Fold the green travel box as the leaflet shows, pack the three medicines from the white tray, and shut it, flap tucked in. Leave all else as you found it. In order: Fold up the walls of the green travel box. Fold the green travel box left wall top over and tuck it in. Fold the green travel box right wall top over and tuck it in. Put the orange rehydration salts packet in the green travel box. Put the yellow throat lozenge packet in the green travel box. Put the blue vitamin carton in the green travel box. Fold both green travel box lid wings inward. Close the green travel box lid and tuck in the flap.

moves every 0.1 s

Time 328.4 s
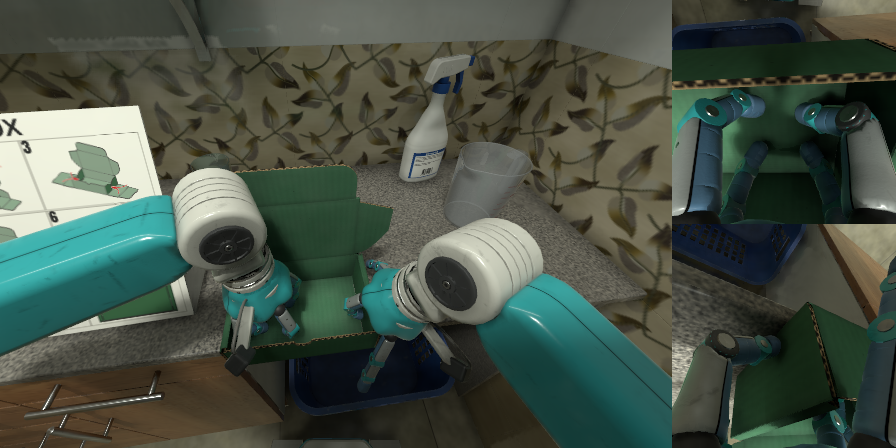C544 R512591292469592525406467507009t500488620i589500615m500510620r418500618e565547217 L478592293504600505433507426035t500520623i528500623m500472623r472500623e413537254 E500545

Rt500518489m500479485
Rt500519488i498500501m500478484r502500502
Rt500519487m500477482r502500501
Rt500519486m500476479r502500501
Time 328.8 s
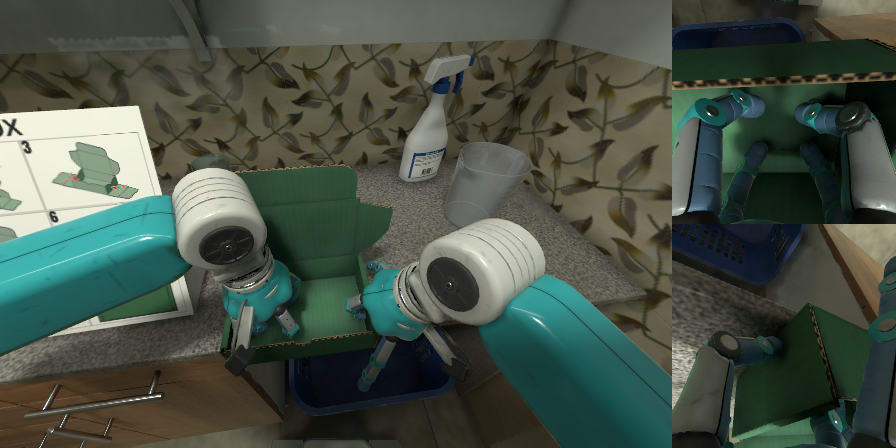C544 R512591292469592525406466507005t500489620i586500617m500507619r420500620e565547217 L478592293504600505433507426035t500520623i528500623m500472623r472500623e413537254 E500545

Rt500520486i497500502m500475478r503500501
Rt500521485i495500503m500474477
R497498500501500497500
R497498500501500493500t500522483m500473475r502500501
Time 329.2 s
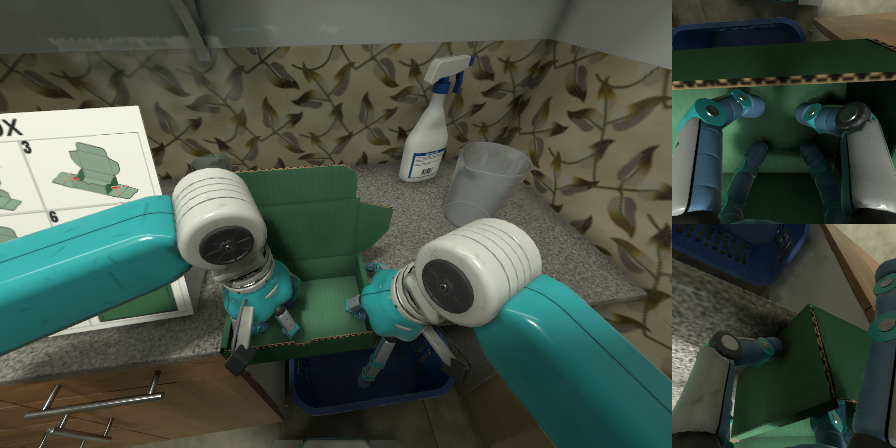C544 R512591292473593526405470507004t500490620i582500619m500507619r422500621e565547217 L478592293504600505433507426035t500520623i528500623m500472623r472500623e413537254 E500545

R497498501501500491500i497500502
R497499500501500490500
R497499500502500490500
R498499500502500490500m500474477
